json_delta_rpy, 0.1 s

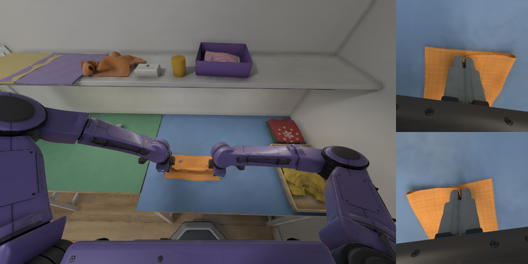R 405 -93 27, 14 0 -99, -99 5 -14, 3. L 423 150 27, 14 -1 -99, 99 -5 14, 3. Base. Head 0 50. Camera 127 0 660, 64 0 -77, 0 -100 0

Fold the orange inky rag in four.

{"right": {"grip": 0.43}, "left": {"position": {"x": 0.1, "y": -0.2, "z": -0.4}, "grip": 0.42}}
